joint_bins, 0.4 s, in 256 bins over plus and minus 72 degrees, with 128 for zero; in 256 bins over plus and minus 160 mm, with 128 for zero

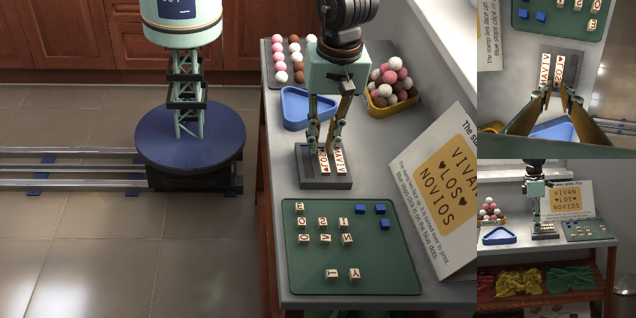R joints -28 57 94 0 29 28, 769 397 51, 0 0 -100, 0 -100 0, 24. Torso joints 231. Base. Camera 1583 189 751, -73 1 -68, 0 100 1

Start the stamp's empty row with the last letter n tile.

128 127 127 128 131 131 35 128 128 128 128
